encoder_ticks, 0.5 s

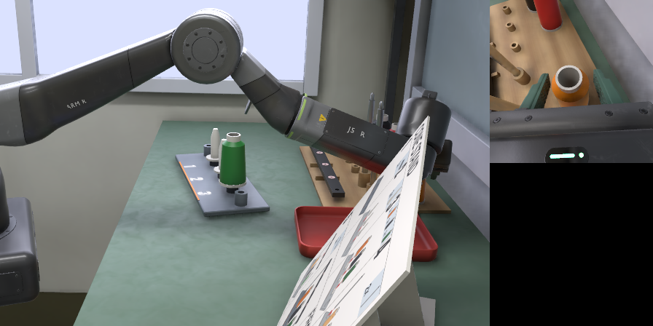R joints 23 78 32 -124 -67 -99, 870 -119 65, 47 63 -62, 81 -59 0, 62. Torso joints 484. Base. Camera 171 -1023 460, 34 88 -33, 94 -35 3
2309,2932,2416,636,1281,927,62,484,0,0,2048

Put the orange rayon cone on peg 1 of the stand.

2307,2938,2414,639,1285,925,22,484,0,0,2048
